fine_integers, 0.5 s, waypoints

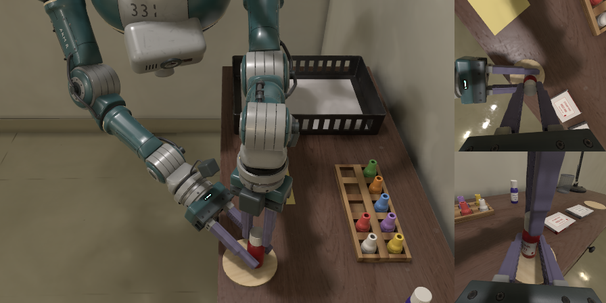R 449 185 34, 61 72 -34, 76 -65 0, 29. L 446 181 84, 0 0 -100, 46 89 0, 23. Camera 865 133 658, -73 0 -68, 0 100 0
44944,18501,3372,-20310,-9409,-14225,2856,44601,18081,8387,-7406,-30484,-23,2298

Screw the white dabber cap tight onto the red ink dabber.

44959,18508,3381,-20318,-9414,-14211,0,44587,18084,8367,-22915,-21438,-64,0
